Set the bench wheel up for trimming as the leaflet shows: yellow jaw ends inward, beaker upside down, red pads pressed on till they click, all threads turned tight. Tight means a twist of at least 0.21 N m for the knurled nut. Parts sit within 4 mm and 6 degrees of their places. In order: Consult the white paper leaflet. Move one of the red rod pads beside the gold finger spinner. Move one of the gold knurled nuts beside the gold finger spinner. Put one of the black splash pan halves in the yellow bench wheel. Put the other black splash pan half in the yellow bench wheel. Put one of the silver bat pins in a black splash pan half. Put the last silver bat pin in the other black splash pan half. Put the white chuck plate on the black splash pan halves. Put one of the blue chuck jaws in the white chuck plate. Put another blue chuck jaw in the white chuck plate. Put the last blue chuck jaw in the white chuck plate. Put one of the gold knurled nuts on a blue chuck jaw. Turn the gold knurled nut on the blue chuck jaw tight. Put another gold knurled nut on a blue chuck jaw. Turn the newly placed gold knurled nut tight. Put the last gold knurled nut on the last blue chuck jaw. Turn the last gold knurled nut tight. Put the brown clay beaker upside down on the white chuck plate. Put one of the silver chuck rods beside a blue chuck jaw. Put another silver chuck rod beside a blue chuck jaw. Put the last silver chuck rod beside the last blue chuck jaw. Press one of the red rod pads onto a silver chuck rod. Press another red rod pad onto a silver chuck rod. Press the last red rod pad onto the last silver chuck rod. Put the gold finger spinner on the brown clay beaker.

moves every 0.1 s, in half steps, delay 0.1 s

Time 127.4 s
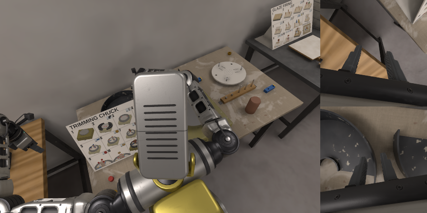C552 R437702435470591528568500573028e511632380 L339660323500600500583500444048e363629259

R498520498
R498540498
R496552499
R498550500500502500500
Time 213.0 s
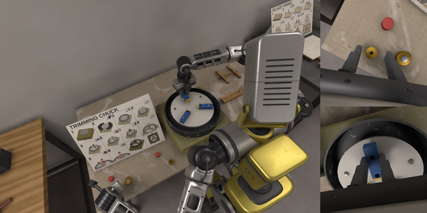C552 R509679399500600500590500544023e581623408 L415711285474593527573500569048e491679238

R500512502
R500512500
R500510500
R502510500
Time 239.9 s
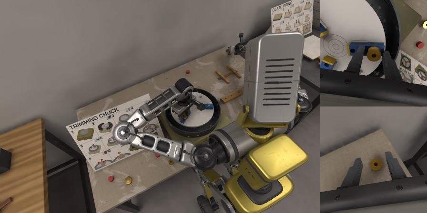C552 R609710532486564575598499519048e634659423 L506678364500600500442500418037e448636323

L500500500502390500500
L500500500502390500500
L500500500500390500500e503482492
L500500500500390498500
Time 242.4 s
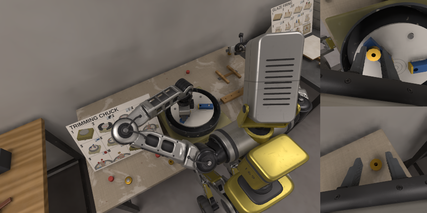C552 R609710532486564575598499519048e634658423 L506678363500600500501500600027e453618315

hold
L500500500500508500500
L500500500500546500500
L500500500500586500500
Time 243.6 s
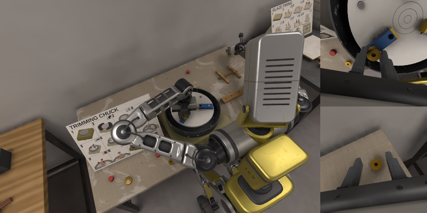C552 R609710532486564575598499519048e634659423 L506678363500600500598500482027e450627318

L500500502500610500500
L500500500500610500500e497514506
L500500500500610500500
L502500500500610500500
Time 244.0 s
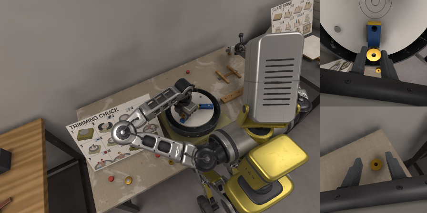C552 R609710532486564575598499519048e634659423 L506678363500600500555500416027e449630320

L502500500500610500500e497514506
L500500500500612500500
L500500500500612500500
L500500500500610500500e497514506
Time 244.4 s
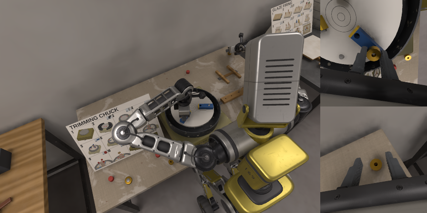C552 R609710532486564575598499519048e634659423 L506678364500600500477500403027e448634322

L500500500500610500500
L500500500500610500500
L500500500500610500500
L500500500500610500500e499514506
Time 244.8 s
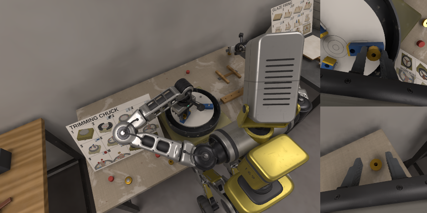C552 R609710532486564575598499519048e634658423 L506678364500600500414500450027e448638324

L500500500500610500500
L500500500500612500500
L500500500500612500500e499514506
L500500500500602500510
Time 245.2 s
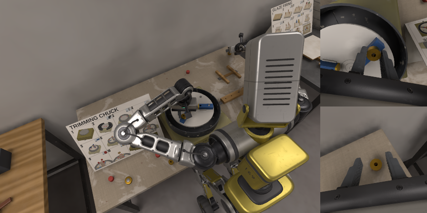C552 R609710532486564575598499519048e634658423 L506678364500600500404500529027e447641325

L500500500500564500500
L500500500500524500500
hold
L500500500500492500500
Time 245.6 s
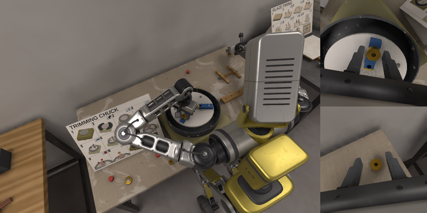C552 R609710532486564575598499519048e634658423 L506678364500600500416500555037e447642326

L500500500500454500500
L500500500500412500500e501482492
L500500500500392500500
L500500500500388500500
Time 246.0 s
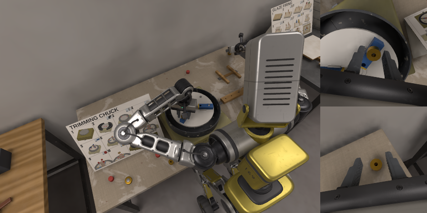C552 R609710532486564575598499519048e634659423 L506678364500600500400500505037e448639324

L500500500500388500500
L500500500500388500500e501480490
L500500500500388498500
L500500500500388498500
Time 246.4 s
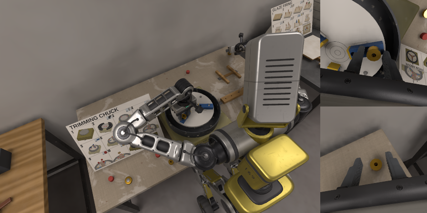C552 R609710532486564575598499519048e634659423 L506678364500600500429500430037e448636323

L500500500500388500500
L500500500500388500500e503480492
L500500500500388500500
L500500498500386500500
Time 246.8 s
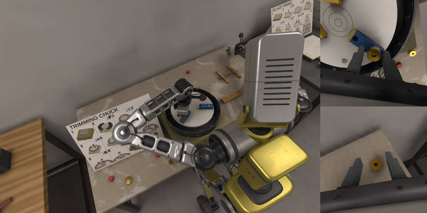C552 R609710532486564575598499519048e634658423 L506678364500600500503500400037e448633321

L500500500500386500500e503482490
L500498500500388500500
L500498500500388500500
L500500500500388500500
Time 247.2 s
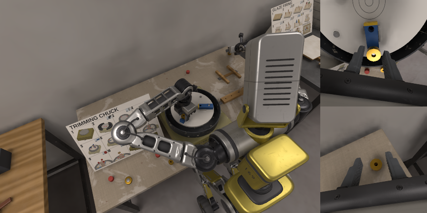C552 R609710532486564575598499519048e634659423 L506678364500600500576500435037e449629319

L500500500500388500500e505480491
L500500500500388500500
L500500500500388500500
L500500500500388500500e507480493
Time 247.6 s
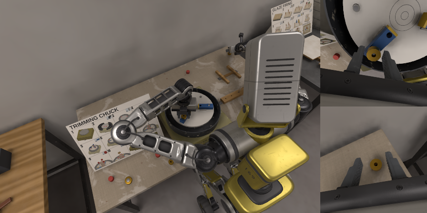C552 R609710532486564575598499519048e634658423 L506678364500600500599500512037e450626318

L500500500500388500500
L500500500500388500500
L500500500500388500500e509480493
L500500500500386500500
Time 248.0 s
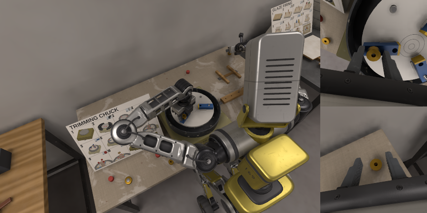C552 R609710532486564575598499519048e634659423 L506678364500600500559500581037e451622316

L500500500500386500500
L500500500500396500500
L500500500500434500500e507484495
hold
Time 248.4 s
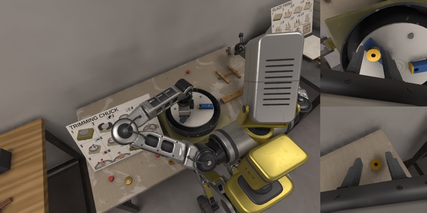C552 R609710532486564575598499519048e634659423 L506678364500600500493500600037e453618315

L500500500500496500500
hold
hold
L500500500500500500463
hold
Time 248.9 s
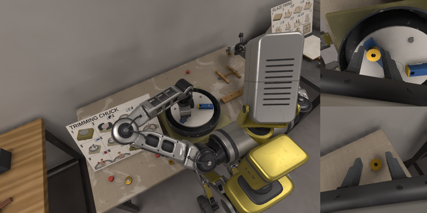C552 R609710532486564575598499519048e634659423 L506678364500600500491500600036e453618315

hold
hold
L500500500500508500500
L500500500500540500500
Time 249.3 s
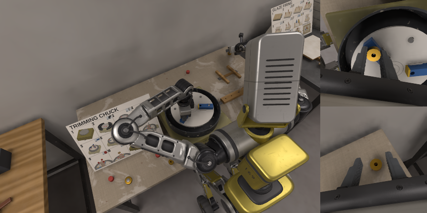C552 R609710532486564575598499519048e634659423 L506678364500600500493500600026e453618315

L500500500500576500500
L500500500500594500500
L500500500500596500500
L500500500500596500500e497512506
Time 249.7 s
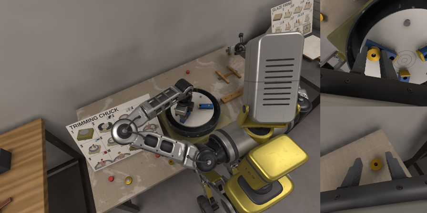C552 R609710532486564575598499519048e634659423 L506678364500600500552500585025e451622316

L500500500500598500500
L500500500500598502500
L500500500500598502500
L500500500500598502500e497512506
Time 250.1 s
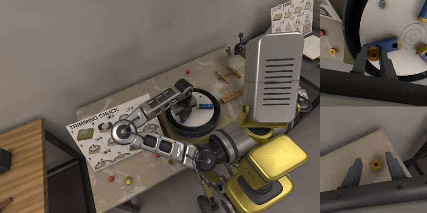C552 R609710532486564575598499519048e634658423 L506678364500600500596500530025e450625318

L500500500500598500500
L500500500500596500500
L500500500500598502500
L500500500500602502500e499510508
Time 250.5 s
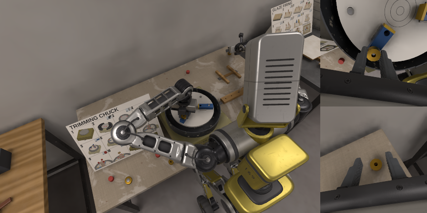C552 R609710532486564575598499519048e634659423 L506678364500600500591500460025e449629319

L500502500500606502500
L500504500500608502500
L500504500500608502500
L500506500500610502500e499512508
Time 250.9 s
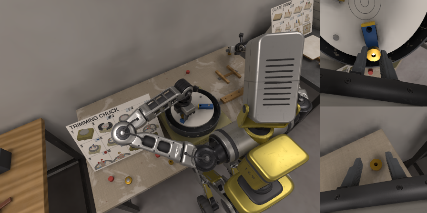C552 R609710532486564575598499519048e634658423 L506678364500600500536500407025e448632321

L500506500500610502500
L500508500500610502500
L500508500500608500500
L500510500500608500500e499516506
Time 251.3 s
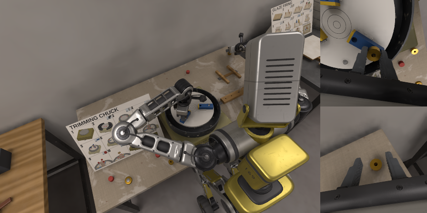C552 R609710532486564575598499519048e634658423 L506678364500600500458500409025e448635322

L500510500500604500500e499512504
L500510500500578500500
L500510500500548500500
L500510500500534500500
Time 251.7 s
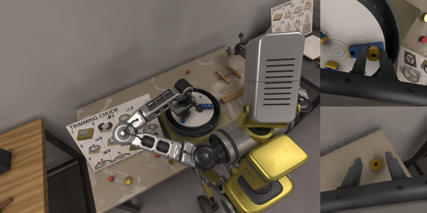C552 R609710532486564575598500519048e634658423 L506678364500600500415500447025e448637323

L500510500500530500500
L500510500500530500500
L500510500500530500500
L500510500500530500500
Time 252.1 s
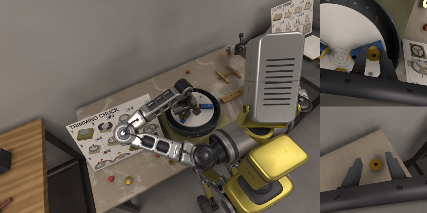C552 R609710532486564575598500519048e634658423 L506678364500600500406500467025e448638324

L500510500500528500500
L500510500500522500500
L500510500500516500500
L500510500500512500500
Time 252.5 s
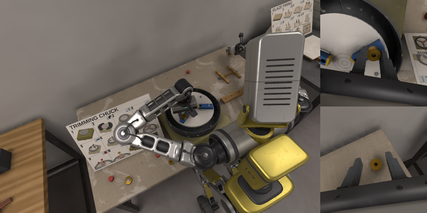C552 R609710532486564575598500519048e634658423 L506678364500600500402500483025e447639324

L500510500500510500500
L500510500500510500500
L500510500500510500500
L500510500500512500500
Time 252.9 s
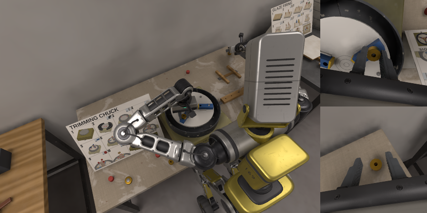C552 R609710532486564575598500519048e634658423 L506678364500600500401500489025e447640324

L500510500500512500500
L500510500500510500500
L500510500500510500500
L500510500500512500500e502496498
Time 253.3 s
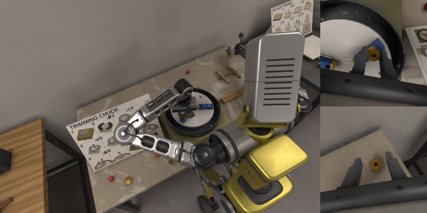C552 R609710532486564575598500519048e634658423 L506678364500600500400500496025e447640324

L500510500500514500500e502496498
L500510500500520500500e500504500
L500510500500526500500
L500510500500524500500
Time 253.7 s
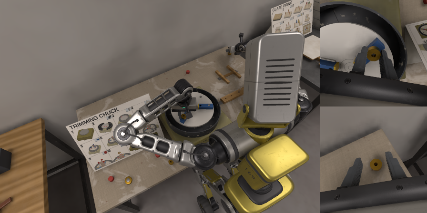C552 R609710532486564575598499519048e634659423 L506678364500600501400500509025e447640324

L500510500498518500500
L500500500500494500500
hold
hold
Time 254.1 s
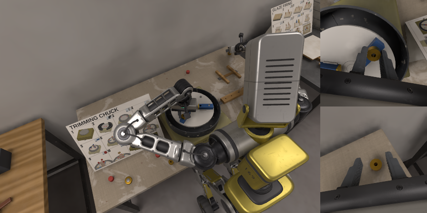C552 R609710532486564575598499519048e634659423 L506678364500600500401500511025e447640324

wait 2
L498506500500504500500
L498510500500512500500
L500510500500520500500
L500510500500522500500
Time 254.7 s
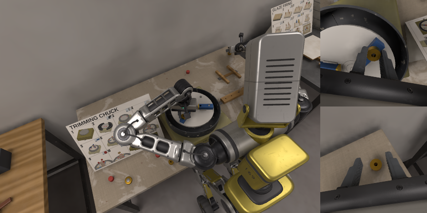C552 R609710532486564575598500519048e634658423 L506678364501600501401501515025e447640324

L500510500500516500500
hold
hold
L500510500500512500500
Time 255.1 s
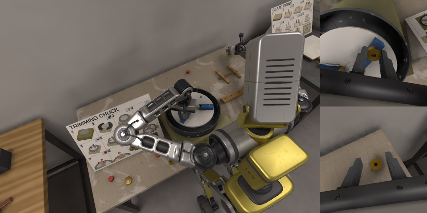C552 R609710532486564575598500519048e634659423 L506678364501600501402501521025e447641324

L500510500500520500500
L500510500500522500500
L500510500500522500500
hold
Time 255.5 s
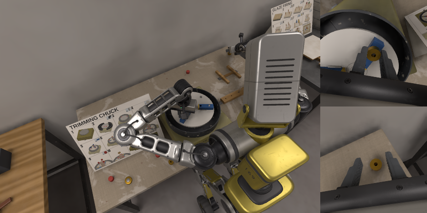C552 R609710532486564575598500519048e634659423 L506678364501600501405501530026e447641324

L500510500498508502500
hold
hold
L500500500500500500500
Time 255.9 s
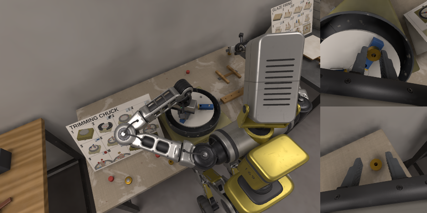C552 R609710532486564575598500519048e634659423 L506678364500600501406500534026e447641325

hold
hold
hold
L500500500500500500511
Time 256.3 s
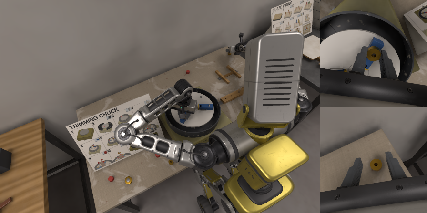C552 R609710532486564575598499519048e634659423 L506678364500600501406500534026e447641325

hold
R500502500
R500518500 L498482500500504500500
R502536502500502500500 L496458499
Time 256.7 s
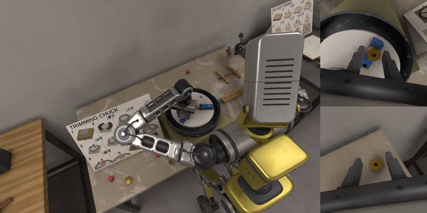C552 R609711533486564575598500519048e633659423 L506677364500600501406500535037e447641325

R502536502 L479446497500490500500
R500522502500500500460 L459448495500472500500e495474462
R498508500500500500460 L435454492500458500500e490476437
R500502500500500500460 L416460488500448500500e491482425
